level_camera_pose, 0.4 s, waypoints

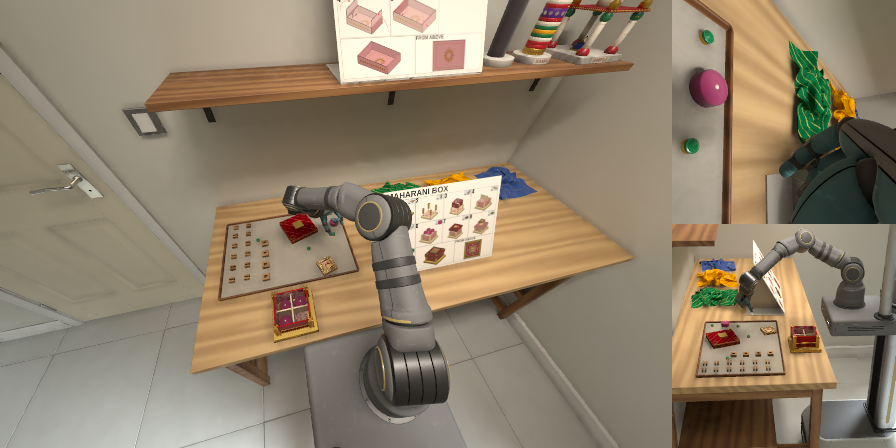R 0 616 533, 33 90 -27, 63 0 78, 34, tips 13 7 104, 13 72 105, 6 37 62. Base. Camera 715, 0 75 67, 100 0 0
R500654383533590473563500578034t500500500i500500500m500500500 B500500500

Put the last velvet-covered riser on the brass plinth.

R499668409542591495512500599035
